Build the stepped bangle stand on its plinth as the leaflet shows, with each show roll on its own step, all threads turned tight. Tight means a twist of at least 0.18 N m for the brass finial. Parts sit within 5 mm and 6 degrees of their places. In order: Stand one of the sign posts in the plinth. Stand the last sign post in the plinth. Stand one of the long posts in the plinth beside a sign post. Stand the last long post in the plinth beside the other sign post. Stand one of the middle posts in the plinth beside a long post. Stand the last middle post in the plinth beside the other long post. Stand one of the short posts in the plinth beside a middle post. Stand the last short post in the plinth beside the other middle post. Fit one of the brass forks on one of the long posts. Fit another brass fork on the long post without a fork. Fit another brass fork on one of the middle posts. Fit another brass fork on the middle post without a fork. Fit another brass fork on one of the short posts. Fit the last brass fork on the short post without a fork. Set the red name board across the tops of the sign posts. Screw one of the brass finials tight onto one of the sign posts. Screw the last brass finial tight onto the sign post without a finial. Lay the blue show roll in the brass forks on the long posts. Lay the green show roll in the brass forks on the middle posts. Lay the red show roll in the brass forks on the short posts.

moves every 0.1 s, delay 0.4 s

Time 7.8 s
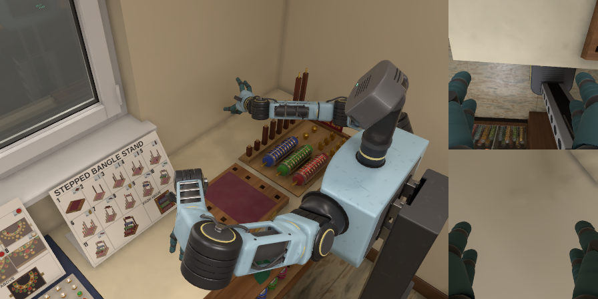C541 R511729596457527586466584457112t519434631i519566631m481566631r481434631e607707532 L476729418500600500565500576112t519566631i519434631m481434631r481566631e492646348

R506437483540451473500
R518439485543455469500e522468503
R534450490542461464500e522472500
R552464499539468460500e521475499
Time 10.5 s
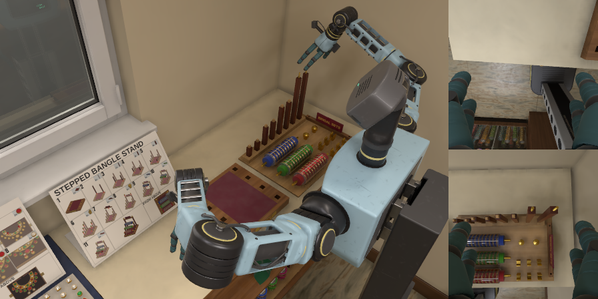C541 R587693605467589532570500571112t519434631i519566631m481566631r481434631e649674533 L477729418500600500565500576112t519566631i519434631m481434631r481566631e492646348

R501507505t500504500i500495500m500495500r500505500
R502516513t500512500i500488500m500488500r500512500
R503527522t500512500m500488500r500512500
R503534529t500511500i500489500m500489500r500511500
R503537534t500511500i500489500m500489500r500511500
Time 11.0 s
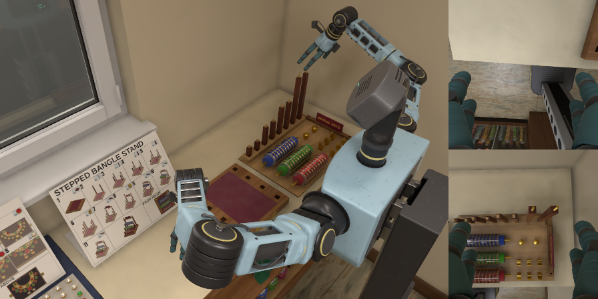C541 R587693605467589532570500571112t519434631i519566631m481566631r481434631e650674533 L477729418500600500565500576112t519566631i519434631m481434631r481566631e492646348

R504536536t500511500i500489500m500489500r500511500
R504530534t500511500i500489500m500489500r500511500
R503523531t500511500i500489500m500489500r500511500
R503515525t500511500i500489500m500489500r500511500
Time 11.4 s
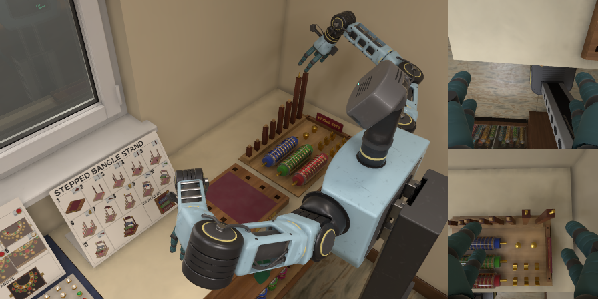C541 R587701611467589531570501572091t519447631i519554631m481554631r481446631e647675534 L477729418500600500565500576112t519566631i519434631m481434631r481566631e492646348

R502509519t500512500i500489500m500489500r500511500
R501505510t500512500i500489500m500489500r500511500
R501501504t500506500i500488500m500488500r500512500
Rt500505499i500494499m500494499r500506499
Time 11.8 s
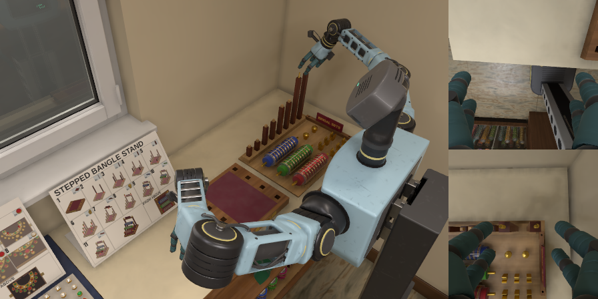C541 R589712623467589531570501572065t519460631i519542632m481541632r481459632e637676537 L477729418500600500565500576112t519566631i519434631m481434631r481566631e492646348

Ri500494499m500494499r500506499
Rt500507499i500493498m500493498r500507498
Rt500500501i500499500m500499500r500501500
R499503500t500505499i500491498m500491498r500509498
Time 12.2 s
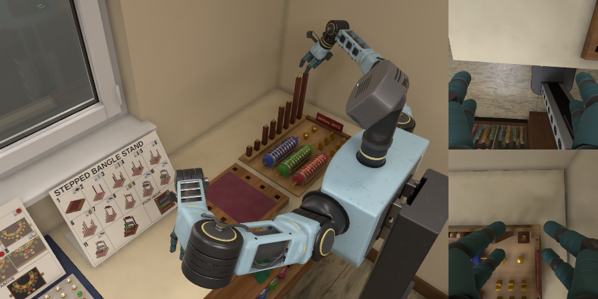C541 R589714629467589531570501572039t519474632i519529632m481529632r481471632e630676539 L476729418500600500565500576112t519566631i519434631m481434631r481566631e492646348

R496509502t500498501i500501501m500501501r500499501
R493516504t500499500
R492520505501500499500
R492520505
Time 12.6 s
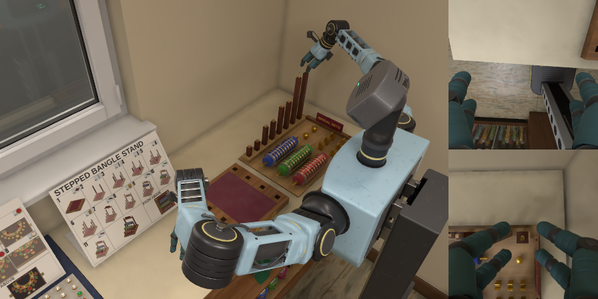C541 R589714629467589532570500571027t519479631i519522630m481522630r481478630e630676539 L477729418500600500565500576112t519566631i519434631m481434631r481566631e492646348

R493516505
R495511503
hold
hold
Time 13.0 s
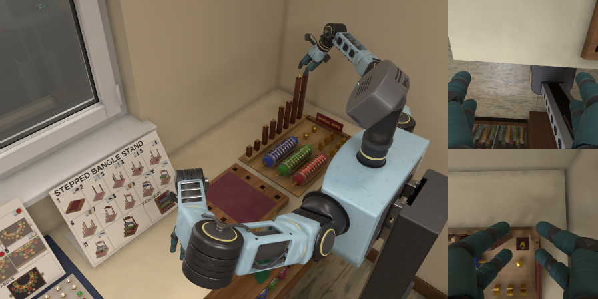C541 R587719630467589532570500572029t519477631i519522631m481522631r481478631e626677539 L477729418500600500565500576112t519566631i519434631m481434631r481566631e492646348

hold
hold
Rm500493500r500507500
Rm500488496r500512496
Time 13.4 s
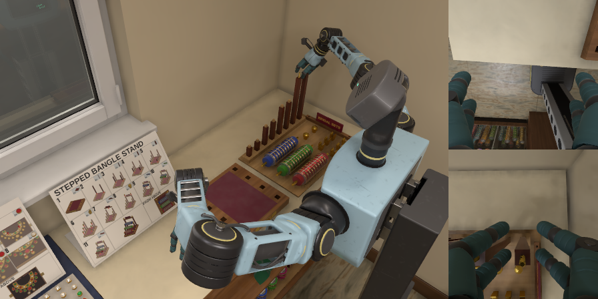C541 R585724632468589532570499572029t519477631i519523631m481523631r481477631e620678540 L476729418500600500565500576112t519566631i519434631m481434631r481566631e492646348

Rm500488496r500512496
Rm500488496r500512496
Rm500488495r500512495
R501499497
hold
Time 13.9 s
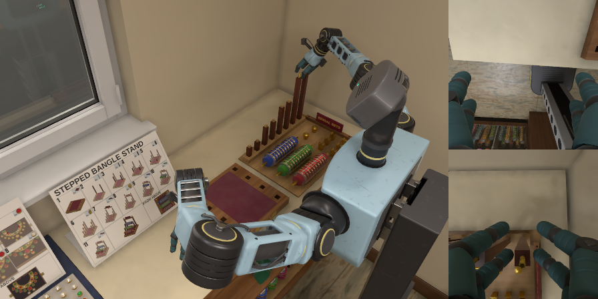C541 R585724632468589532570499572029t519477631i519523631m481518631r481482631e620678540 L477729418500600500565500576112t519566631i519434631m481434631r481566631e492646348

hold
hold
hold
hold
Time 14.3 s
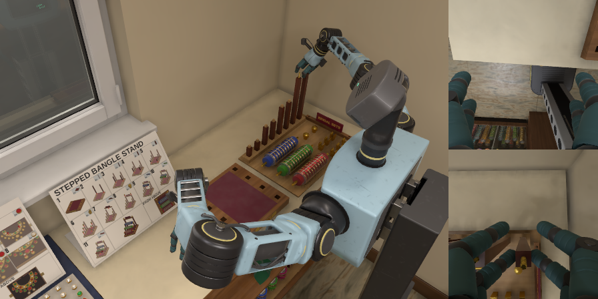C541 R585724632468589532570499572029t519477631i519523631m481515629r481485629e620678540 L477729418500600500565500576112t519566631i519434631m481434631r481566631e492646348

hold
R500498497
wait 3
R500492497
R501484497
R501474497
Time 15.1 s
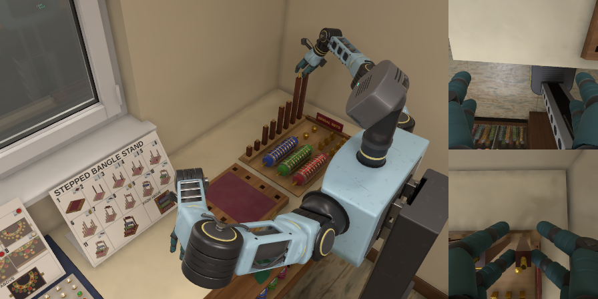C541 R585724632468589532570499571029t519477631i519523631m481515629r481485629e621678540 L477729418500600500565500576112t519566631i519434631m481434631r481566631e492646348

R503467495
R508462487
R511461476500499501500
R502468463
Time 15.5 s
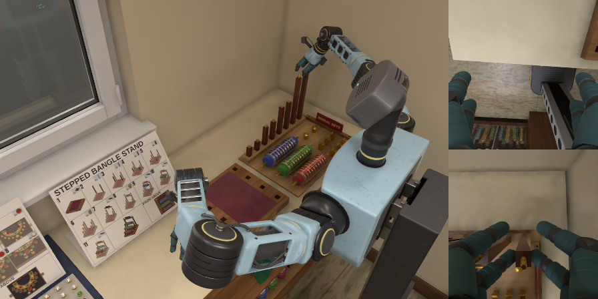C541 R585721632468589532570499572029t519477631i519523631m481515629r481485629e621677540 L477729418500600500565500576112t519566631i519434631m481434631r481566631e492646348

R487478452
R470488446499500500500
R459495445
R453498445
